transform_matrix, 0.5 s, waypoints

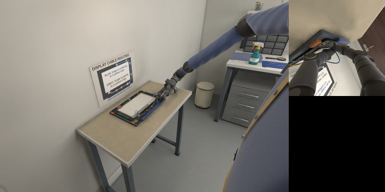R 767 -409 868, 6 90 -42, -84 28 47, 41, tips 0 -17 179, 15 -2 171, -15 97 175. Base. Camera 164 330 1468, 61 -59 -52, -72 -70 -5
matrix: -0.545 -0.836 0.060 0.767 -0.324 0.276 0.905 -0.409 -0.773 0.474 -0.422 0.868; gripper: 0.041; thumb: 0.000 -0.017 0.179; index: 0.015 -0.002 0.171; middle: -0.015 0.097 0.175
base: 0.000 0.000 0.000

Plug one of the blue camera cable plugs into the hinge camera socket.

matrix: -0.542 -0.839 0.043 0.767 -0.336 0.263 0.904 -0.410 -0.770 0.476 -0.424 0.866; gripper: 0.026; thumb: 0.000 -0.009 0.177; index: 0.015 -0.008 0.168
